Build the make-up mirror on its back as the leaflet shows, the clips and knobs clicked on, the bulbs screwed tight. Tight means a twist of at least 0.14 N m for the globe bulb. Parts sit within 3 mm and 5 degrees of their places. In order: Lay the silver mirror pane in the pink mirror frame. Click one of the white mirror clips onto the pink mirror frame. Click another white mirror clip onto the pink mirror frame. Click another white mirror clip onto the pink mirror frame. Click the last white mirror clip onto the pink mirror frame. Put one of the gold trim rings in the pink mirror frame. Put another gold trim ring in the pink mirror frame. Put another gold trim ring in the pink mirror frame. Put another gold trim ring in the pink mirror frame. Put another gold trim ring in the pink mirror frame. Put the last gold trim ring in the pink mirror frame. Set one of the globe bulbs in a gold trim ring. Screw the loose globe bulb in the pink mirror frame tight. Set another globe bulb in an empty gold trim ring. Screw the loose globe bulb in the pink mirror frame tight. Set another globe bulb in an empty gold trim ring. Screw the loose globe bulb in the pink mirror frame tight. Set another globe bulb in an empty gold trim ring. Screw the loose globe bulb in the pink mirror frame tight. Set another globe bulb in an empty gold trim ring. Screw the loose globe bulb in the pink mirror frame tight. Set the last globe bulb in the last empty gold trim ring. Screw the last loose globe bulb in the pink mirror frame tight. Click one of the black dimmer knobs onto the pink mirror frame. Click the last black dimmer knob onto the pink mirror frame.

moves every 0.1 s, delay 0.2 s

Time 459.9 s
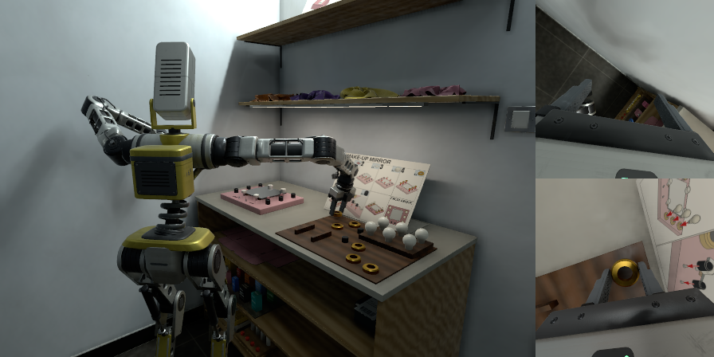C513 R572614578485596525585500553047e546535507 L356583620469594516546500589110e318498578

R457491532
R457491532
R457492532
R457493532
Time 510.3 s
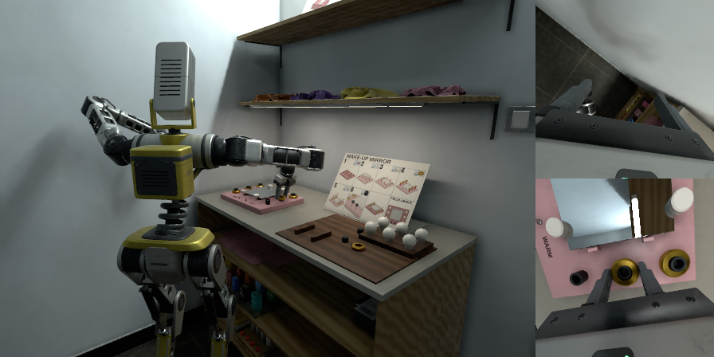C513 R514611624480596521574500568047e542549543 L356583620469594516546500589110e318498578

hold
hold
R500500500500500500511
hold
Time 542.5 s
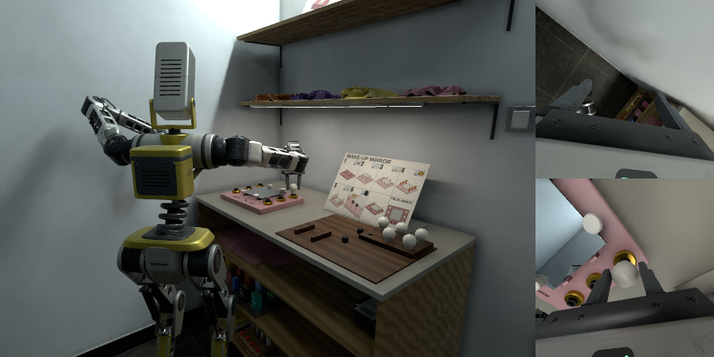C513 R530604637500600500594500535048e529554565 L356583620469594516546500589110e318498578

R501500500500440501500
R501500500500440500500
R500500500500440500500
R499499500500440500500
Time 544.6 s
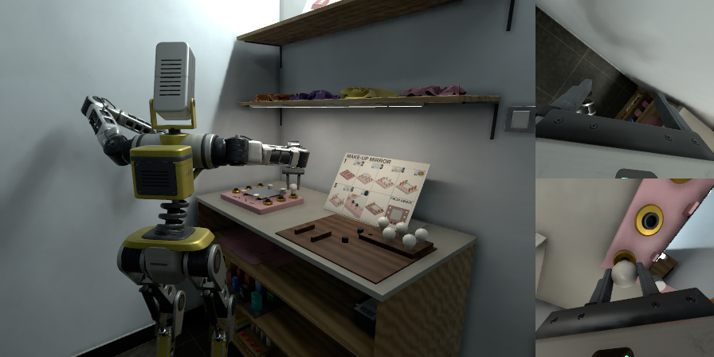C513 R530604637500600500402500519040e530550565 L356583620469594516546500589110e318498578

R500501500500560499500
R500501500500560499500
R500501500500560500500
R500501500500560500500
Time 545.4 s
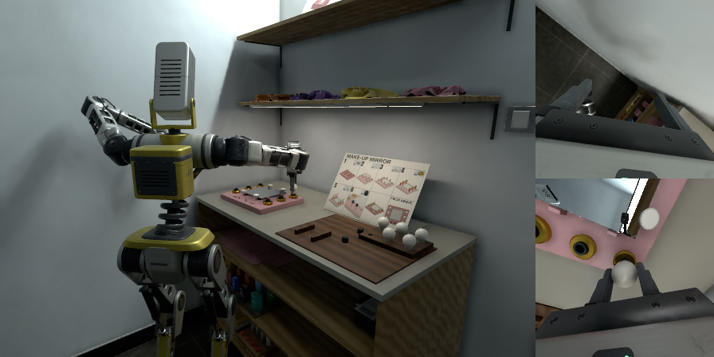C513 R530604637500600500538500592040e529552565 L356583620469594516546500589110e318498578

R500501500500560500500
R500501500500560500500
R500501500500560500500
R500501500500560500500
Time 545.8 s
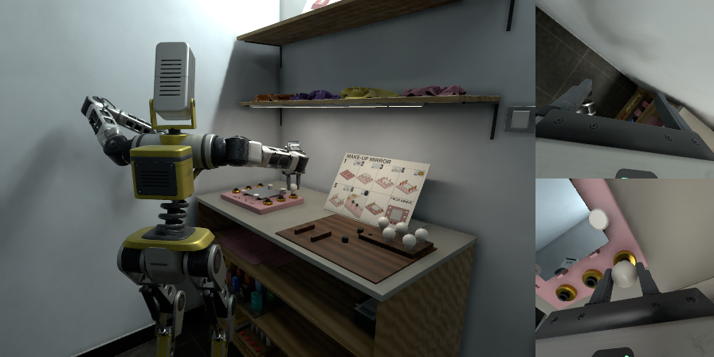C513 R530604637500600500596500527040e529554565 L356583620469594516546500589110e318498578

R500501500500560500500
R500501500499560500500
R500501500499560500500
R500501500500560499500
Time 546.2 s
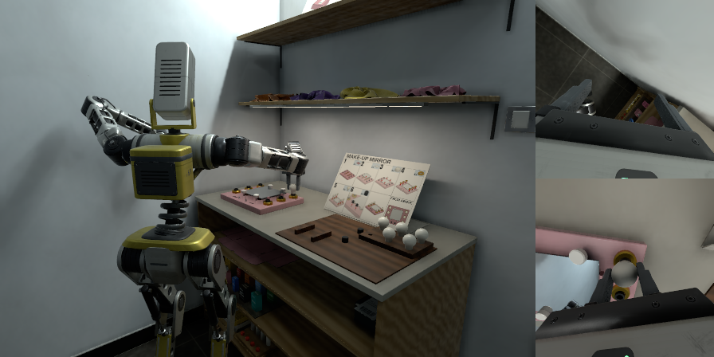C513 R530604637500600500581500442040e528556565 L356583620469594516546500589110e318498578

R500501500500560499500
R500501500500560500500
R500501500500560500500
R500501500500560500500
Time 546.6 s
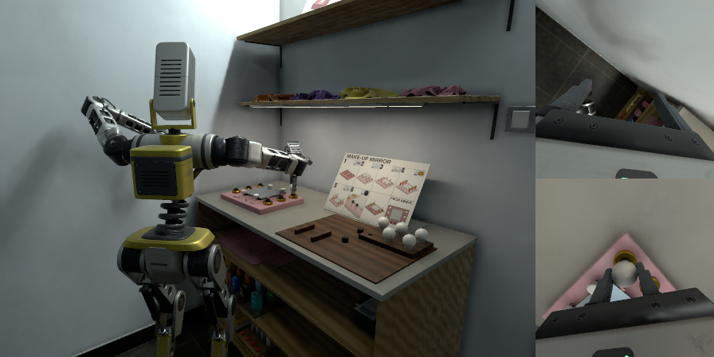C513 R530604637500600500505500400040e527557565 L356583620469594516546500589110e318498578

R500501500500560500500
R500501500500561500500e495508502
R500501500500557500500
R500501500500540500500
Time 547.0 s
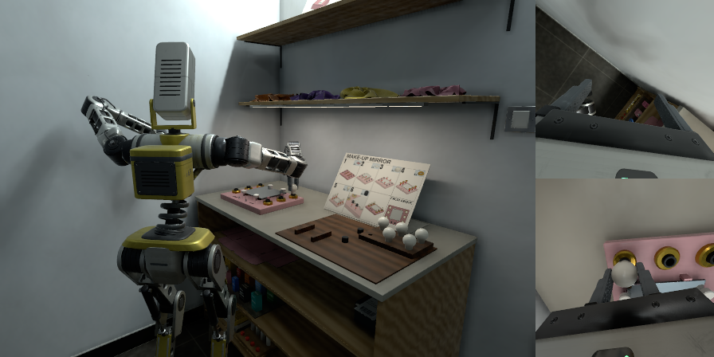C513 R530604637500600500425500433040e527559566 L356583620469594516546500589110e318498578

R500501500500521500510
R500501500500509500508
hold
hold
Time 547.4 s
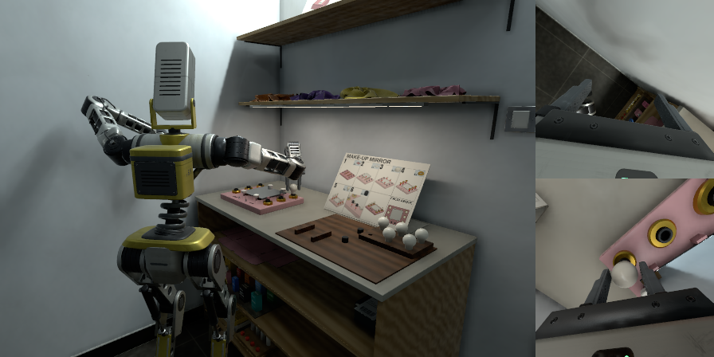C513 R530605637500600500402500479050e525561566 L356583620469594516546500589110e318498578

hold
hold
R500499500500475500500
R500499500500450500500
R500499500500440500500
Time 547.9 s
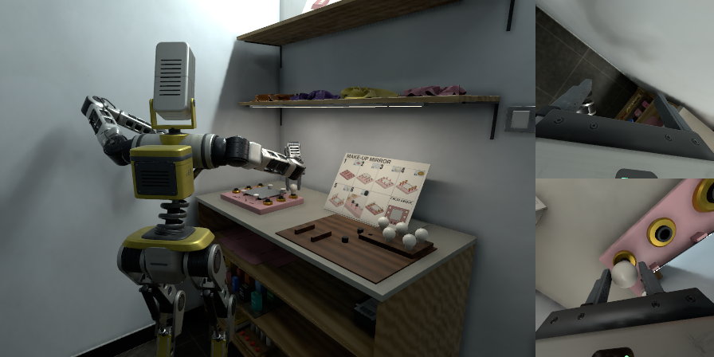C513 R530605637500600500403500475048e525562566 L356583620469594516546500589110e318498578

R501500500500440500500
R501500500500440500500
R500500500500440501500
R500500500500440500500
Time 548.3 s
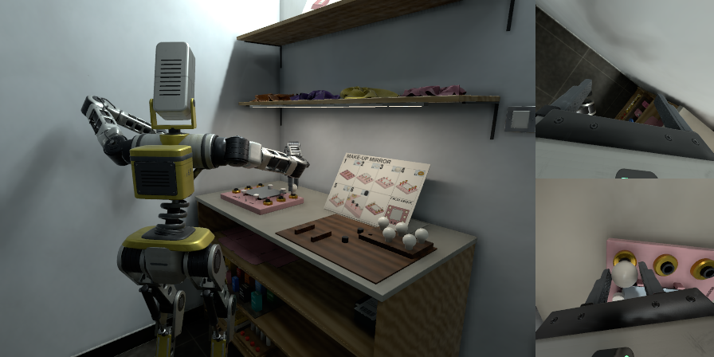C513 R530604637500600500457500410048e526559566 L356583620469594516546500589110e318498578

R500500500500441500500
R500499500500443500500
R500500500500450500494
R500500500500470500500
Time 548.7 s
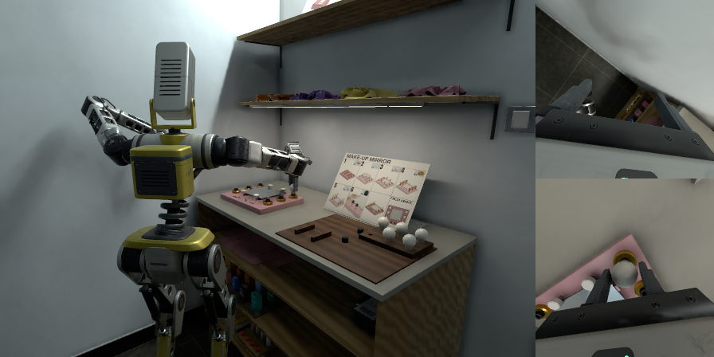C513 R530604637500600500543500410048e527557565 L356583620469594516546500589110e318498578

R500500500500489500494
hold
hold
hold
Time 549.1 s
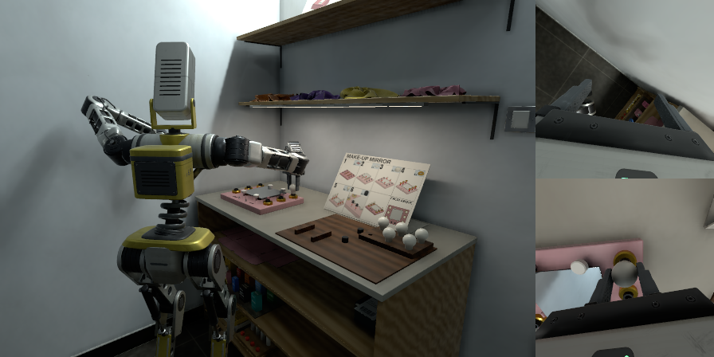C513 R530604637500600500574500432040e528556565 L356583620469594516546500589110e318498578

R500501500500520500494
R500501500500541500500
R500501500500552500500
R500501500500557500500
R500501500500560500500
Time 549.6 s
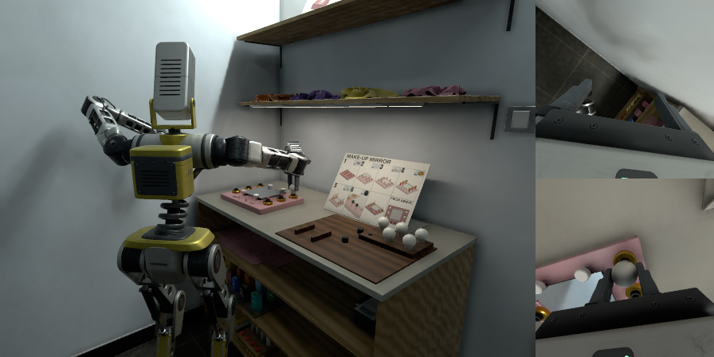C513 R530604637500600500551500414040e528556565 L356583620469594516546500589110e318498578

R500501500500560500500e496508501
R500501500500560500500
R500501500500561500500
R500501500500562500504
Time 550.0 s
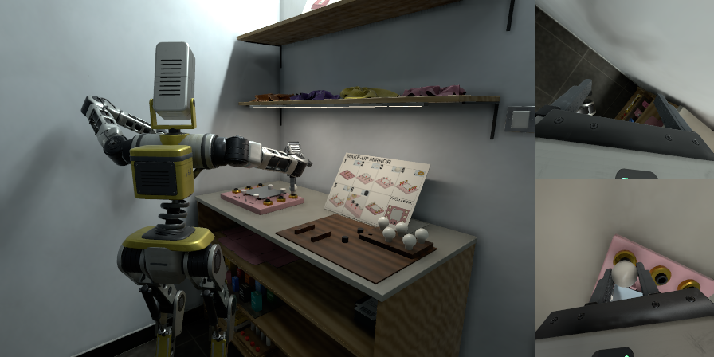C513 R530604637500600500467500406040e527559566 L356583620469594516546500589110e318498578

R501501500500558500500
R501500500500538500500
R500500500500515500500
R500500501500504500504
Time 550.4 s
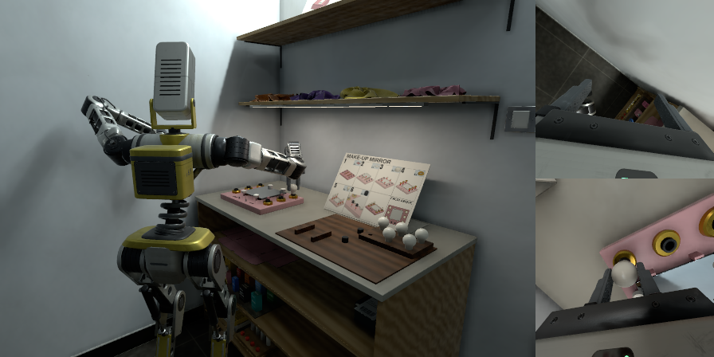C513 R530605637500600500407500464041e525561566 L356583620469594516546500589110e318498578

hold
R500500500500502500500
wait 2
R500500500500502500515
hold
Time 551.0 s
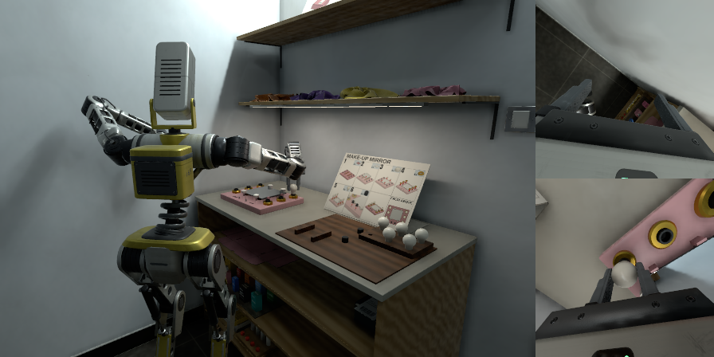C513 R530605637500600500403500474039e525561566 L356583620469594516546500589110e318498578

hold
hold
hold
hold
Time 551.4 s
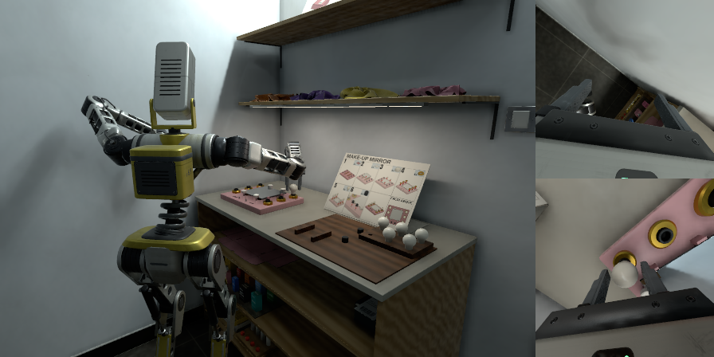C513 R530605637500600500403500476054e525561566 L356583620469594516546500589110e318498578

R500494501
R501487499
R504480493500497500500
R509476484500494500500
R516478472500489500500
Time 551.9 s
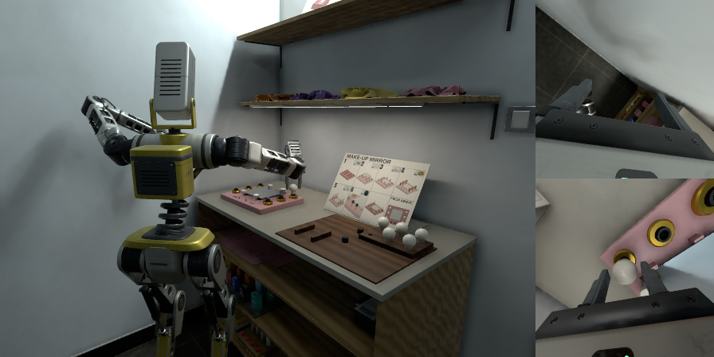C513 R530602637500600500403500476054e526560566 L356583621469594516546500589110e318498578

R521484462500484500500
R524490456499482500500
R525494455499482500500
R525498455500482500500
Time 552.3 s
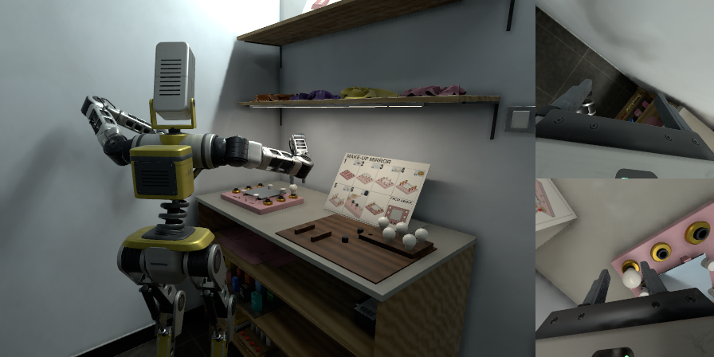C513 R537593626500600500408500461054e534558556 L356583621469594516546500589110e318498578

R525499455500482501504
R525501455499482501500
R524502456499482500500
R524502456500482500500
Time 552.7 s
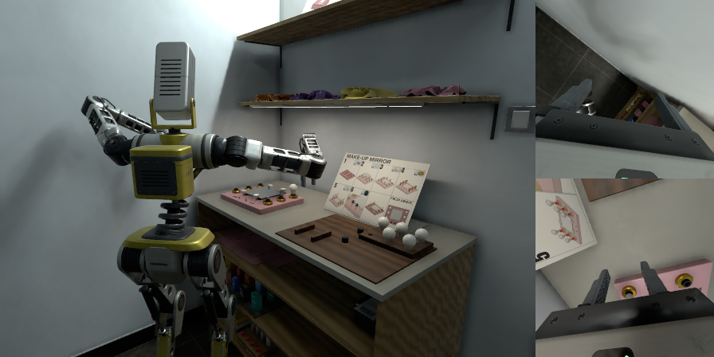C513 R546591609501600500420501440054e543553536 L356583620469594516546500589110e318498578

R525502455500482500500
R525502455500482500500
R525502455500482501500
R525502455500482501500
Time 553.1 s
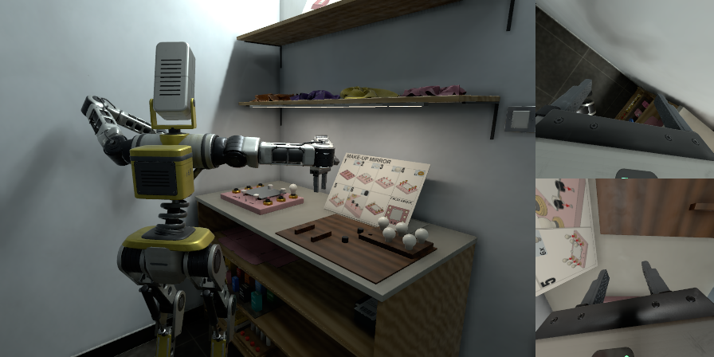C513 R559592587501600500442500419058e547538516 L356583620469594516546500589110e318498578

R526502455500482500500
R525502455500482500500
R525501455500482500500e490485480
R525502455499482500500
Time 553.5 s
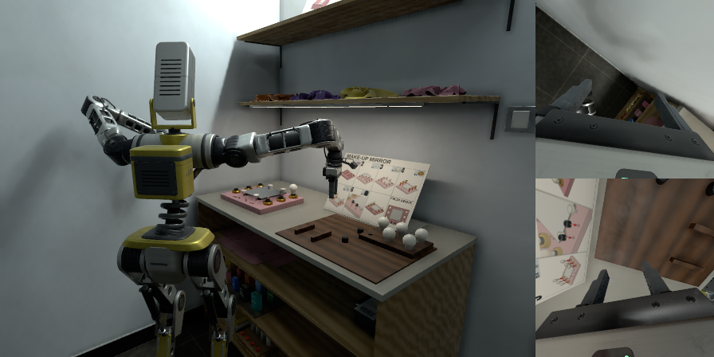C513 R570593568500600500466500406058e543520503 L356583620469594516546500589110e318498578

R525502455499481500500
R525502456500481500500
R525502456500481500500
R525503455500481499500
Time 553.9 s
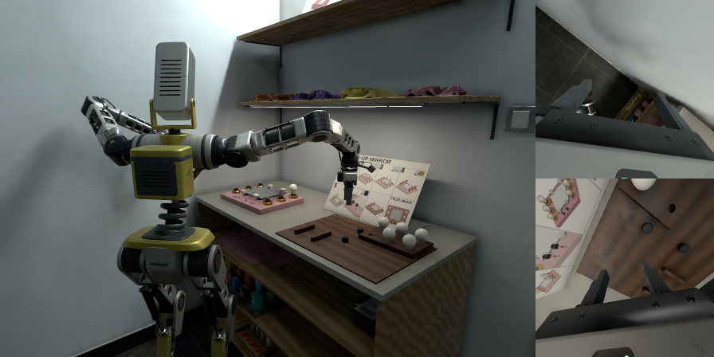C513 R581594548500600500492500400058e539514495 L356583620469594516546500589110e318498578

R525503455500482499500
R525503455500482500500
R524503456499481500500
R524504458499482500500
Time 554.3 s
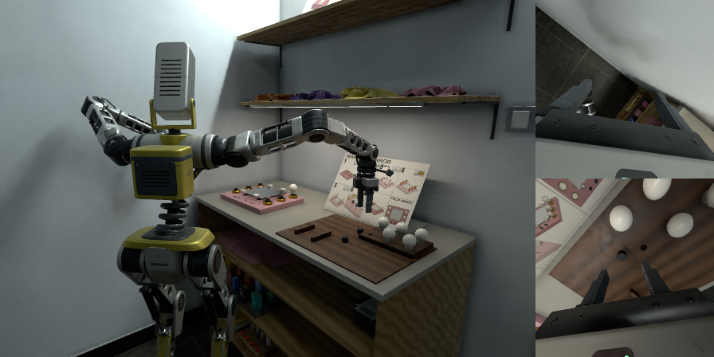C513 R592595529500600501520500402058e537514490 L356583620469594516546500589110e318498578

R522504460500483500500e504516497
R518505468500486500500e504516499
R512506478499491500500
R506506489499495499500
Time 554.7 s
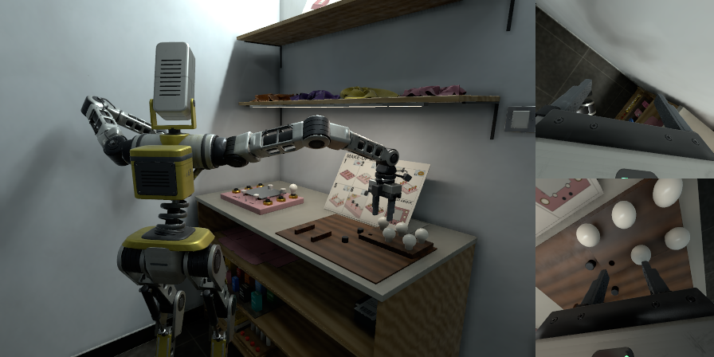C513 R603597510500600500545500411058e538520488 L356583621470594516546500589110e318498578

R502505497
R501503500500500500500
hold
hold
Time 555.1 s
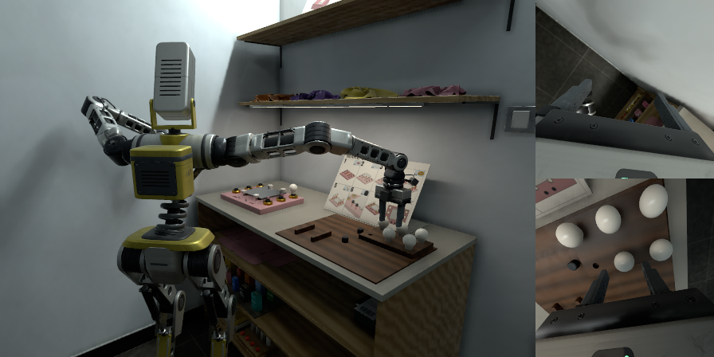C513 R606599504500600500553500415058e539523489 L356583620469594516546500589110e318498578

R499500500
hold
hold
R500506500500500500496
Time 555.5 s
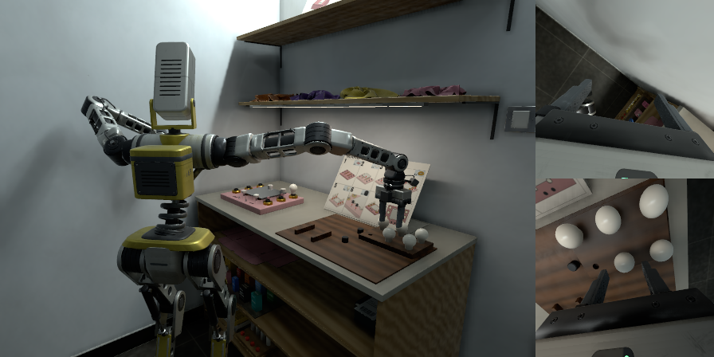C513 R606600504500600500552500415058e539523489 L356583620469594516546500589110e318498578

R500512500
R500519500500500500497
R500523501
R499521501
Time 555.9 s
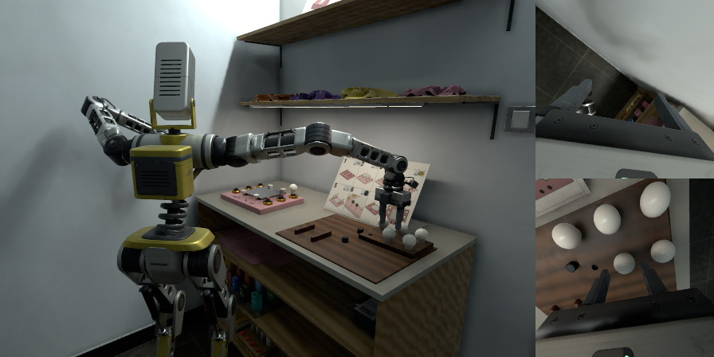C513 R606602504500600500552500415054e539524489 L356583620469594516546500589110e318498578

R499515500
R500507500
hold
R500500500
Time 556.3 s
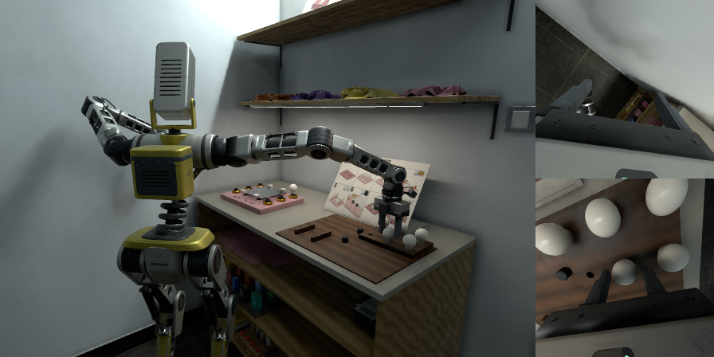C513 R606611505500600500552500415051e541528491 L356583620469594516546500589110e318498578

R500500500500500500496
hold
R500500500500500500496
hold
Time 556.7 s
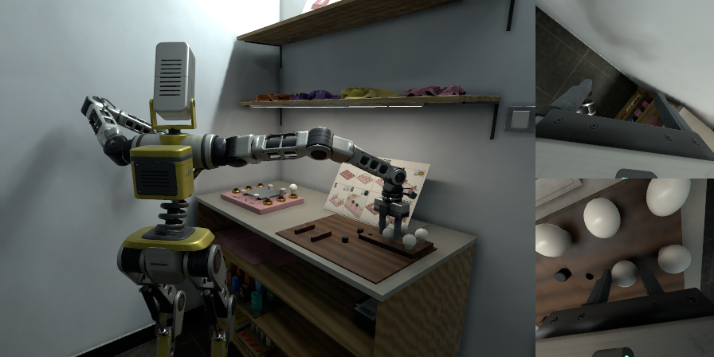C513 R606611505500600500552500415047e541528492 L356583620469594516546500589110e318498578

R500500500500500500496
hold
R500500500500500500496
hold
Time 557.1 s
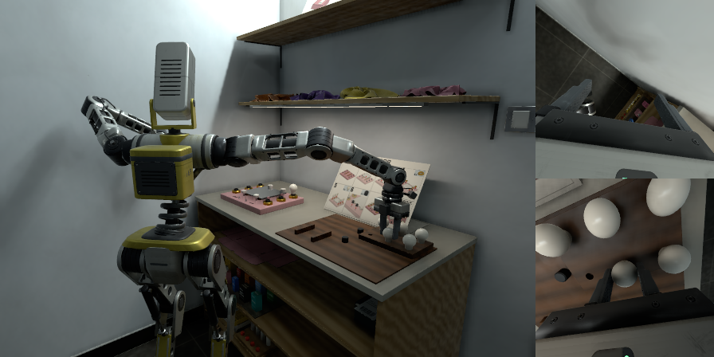C513 R606611505500600500552500415040e541528492 L356583620469594516546500589110e318498578

R500500500500500500496
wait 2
R500494500
R499487500
R495482500
R489479501
R477475502
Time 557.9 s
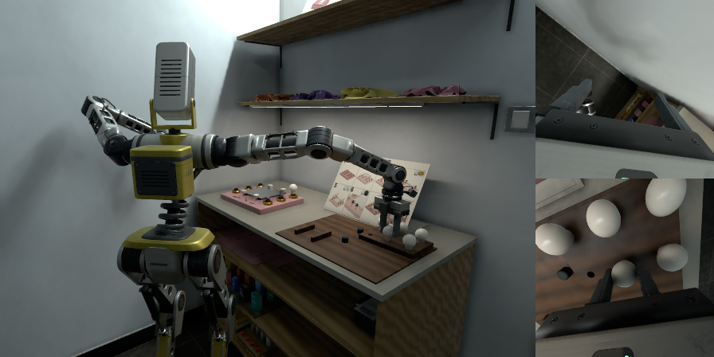C513 R606609505500600500552500415040e540526491 L356583620469594516546500589110e318498578

R466473504e477471474
R462474505e475473475
R464478505
R474485503
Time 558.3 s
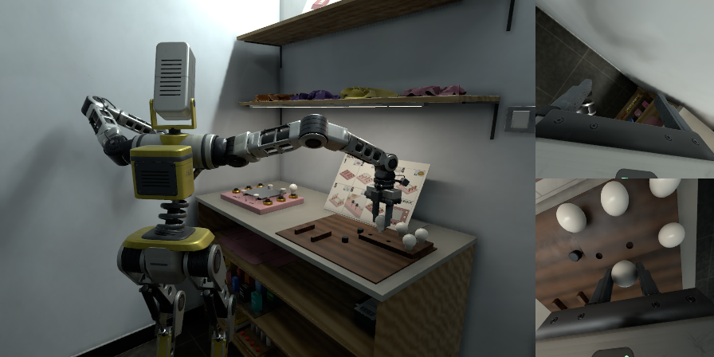C513 R597598505501600500552499415040e534516482 L356583620469594516546500589110e318498578

R484491502
R492496501
hold
hold
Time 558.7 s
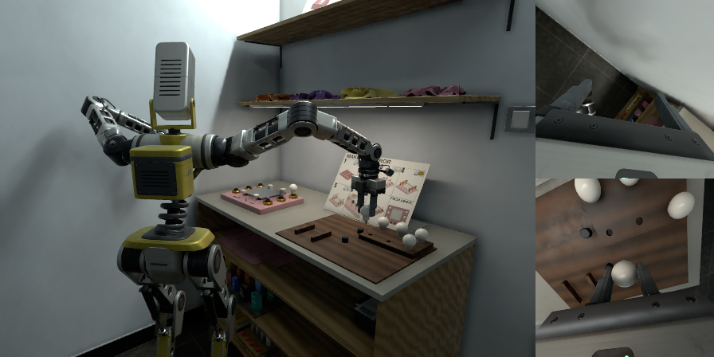C513 R585591507501600500553500415040e526508476 L356583620469594516546500589110e318498578

hold
hold
hold
B500500508
B500500521
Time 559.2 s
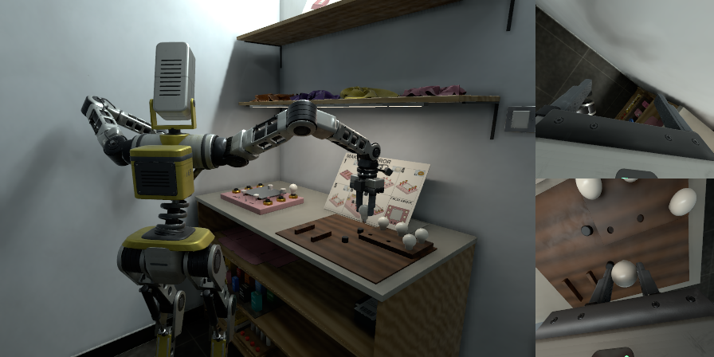C513 R584591507500600500552500415040e525508476 L356583620469594516546500589110e318498578

R500500501 B500500537
R500500502 L499500500 B500500550
B500500560
R500500501 L499500499 B500500567
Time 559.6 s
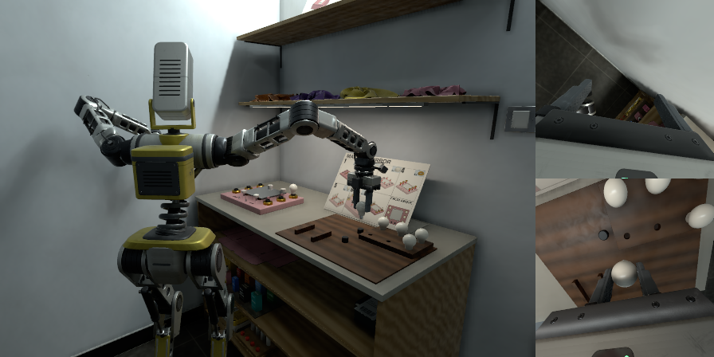C513 R584591520500600500559500419040e527508483 L348583615468594513538500592110e314498573

B500500571
B500500572
R500499500 B500500569
B500500562
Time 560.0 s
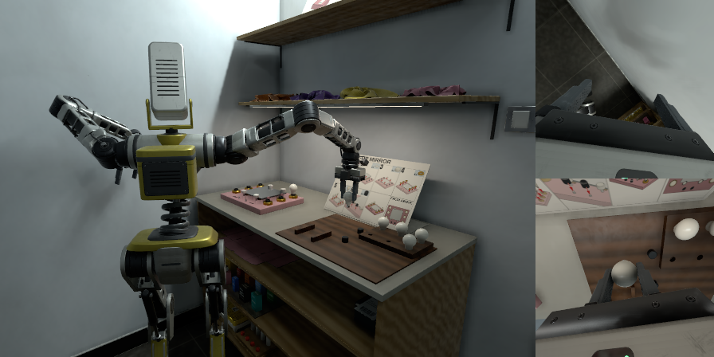C513 R579591555500600500574500433040e531508506 L328583599466594507519500598110e304498551

B500500552
B500500540
R500500499 L501500501 B500500526
R501500499 B500500512
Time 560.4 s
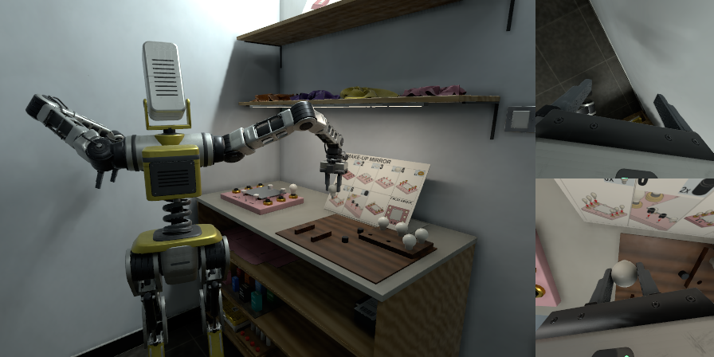C513 R569591583500600500585500447040e531508528 L314583582466594501501500600110e299498529

R501500498 L501500501
hold
hold
hold
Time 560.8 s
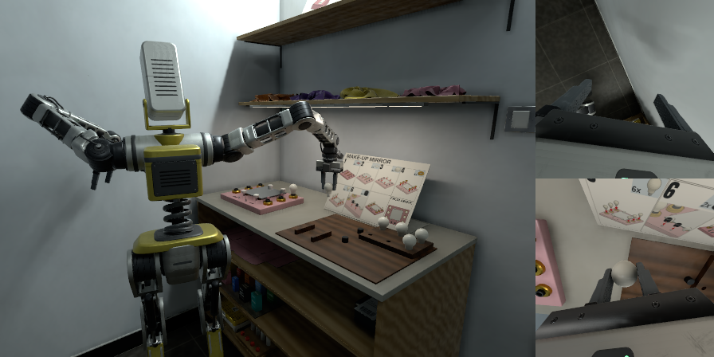C513 R567591588500600500587500450040e530507533 L312583579466594499498500600110e299498524

hold
Re502508495
Re505518489
Re506523487
Re505522489
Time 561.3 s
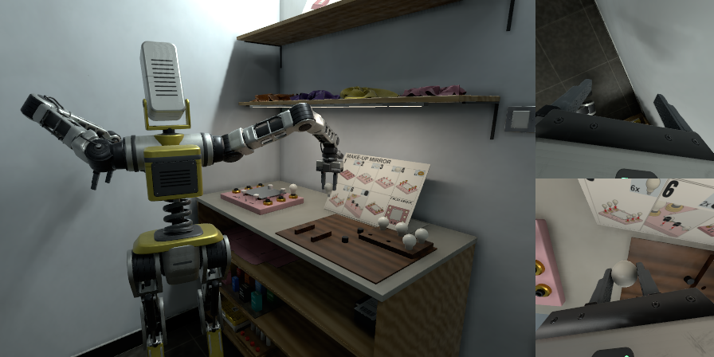C513 R567591588500600500587500450040e530509532 L312583579466594499498500600110e299498524

R500500500e504523490
Re504525491
Re504526493
Re503526494
